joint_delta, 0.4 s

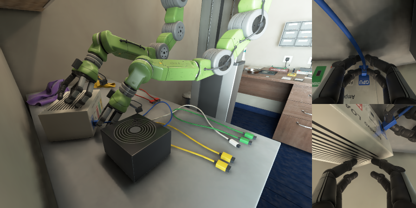R joints -4 0 40 67 26 -72 -78, 694 -133 141, 70 14 -70, -19 98 0, 32, tips 19 -23 146, 18 25 146, -18 24 147, -18 -24 146. L joints -25 7 23 65 22 -66 -82, 617 -72 36, 54 -32 -78, 55 83 4, 1, tips 19 8 146, 18 -8 146, -18 -11 143, -18 12 144. Torso joints 748. Base. Camera 785 401 325, -62 -67 -41, -73 69 -2

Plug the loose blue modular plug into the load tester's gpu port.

R499504490490493510503505t501501500i500505502m500499500r500500501 L501501498498500502498499i500500500m500516492r500483492 B500500500
